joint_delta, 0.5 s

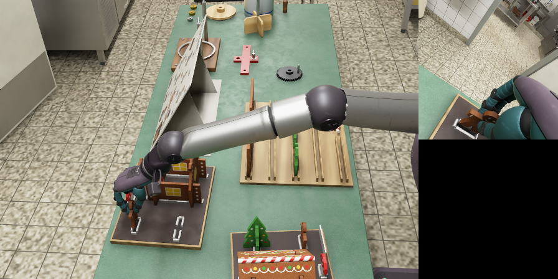R joints -12 78 -15 29 9 33 10, 860 110 90, 7 0 -100, 100 -2 7, 3, tips 15 37 124, 23 55 125, 7 56 125, -10 43 56, -22 42 51. Torso joints 751. Base. Camera 521 968 1058, 11 -76 -64, -99 -10 -6

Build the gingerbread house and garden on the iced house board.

R489521469468486531545497t501511497i499494498m500494498r500500500l501500500 B500500500
